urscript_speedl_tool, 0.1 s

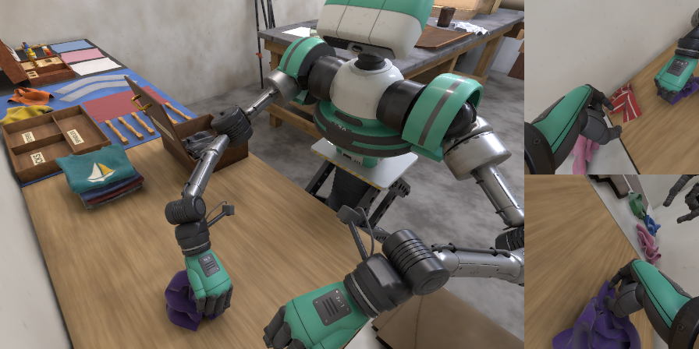R -107 625 321, -19 97 -15, 69 2 -73, 6, tips 15 32 122, 16 62 124, 6 44 73, -10 40 65, -21 39 58. L 39 476 195, -29 96 2, 88 25 41, 21, tips 15 -23 124, 15 -73 126, 6 -44 74, -10 -40 66, -22 -39 60. Base. Camera 641, 0 63 78, 100 0 0

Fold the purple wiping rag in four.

speedl(in_tool([0.000, 0.000, 0.000, 0.00, 0.00, 0.00]), a=5) # right
rq_move(248) # right
set_thumb([0.009, 0.087, -0.030]) # right
set_index([0.013, -0.075, -0.025]) # right
set_middle([0.000, 0.001, -0.026]) # right
set_ring([-0.002, -0.001, -0.025]) # right
set_little([-0.001, -0.003, -0.017]) # right
speedl(in_tool([0.000, 0.000, 0.000, 0.00, 0.00, 0.00]), a=5) # left
rq_move(200) # left
set_thumb([0.000, 0.000, 0.000]) # left
set_index([0.000, 0.000, 0.000]) # left
set_middle([0.000, 0.000, 0.000]) # left
set_ring([0.000, 0.000, 0.000]) # left
set_little([0.000, 0.000, 0.000]) # left
set_base([0.000, 0.000, 0.00])
